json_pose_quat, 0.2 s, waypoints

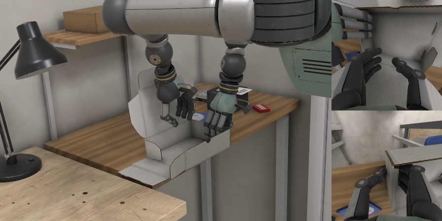R 517 -191 23, 13 18 -98, 0 98 18, 3, tips 0 -6 143, 23 15 145, 0 15 145, -23 15 146. L 581 -76 110, 5 -35 -94, 6 94 -35, 24, tips 0 21 145, 23 -20 147, 0 -20 147, -23 -20 146. Base. Camera -353 1012 616, 64 -70 -32, -75 -66 -6
{"right": {"position": [0.517, -0.191, 0.023], "rotation": [0.063, 0.007, 0.994, 0.091], "gripper": 0.003, "thumb": [0.000, -0.006, 0.143], "index": [0.023, 0.015, 0.145], "middle": [0.000, 0.015, 0.145], "ring": [-0.023, 0.015, 0.146]}, "left": {"position": [0.581, -0.076, 0.110], "rotation": [0.028, 0.026, 0.983, -0.177], "gripper": 0.024, "thumb": [0.000, 0.021, 0.145], "index": [0.023, -0.020, 0.147], "middle": [0.000, -0.020, 0.147], "ring": [-0.023, -0.020, 0.146]}, "base": [0.000, 0.000, 0.000]}

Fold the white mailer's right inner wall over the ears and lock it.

{"right": {"position": [0.517, -0.191, 0.022], "rotation": [0.063, 0.006, 0.994, 0.093], "gripper": 0.000, "thumb": [0.000, 0.019, 0.128], "index": [0.023, 0.001, 0.140], "middle": [0.000, 0.001, 0.140], "ring": [-0.023, 0.000, 0.140]}, "left": {"position": [0.582, -0.128, 0.103], "rotation": [0.028, 0.026, 0.975, -0.221], "thumb": [0.000, 0.022, 0.145]}}
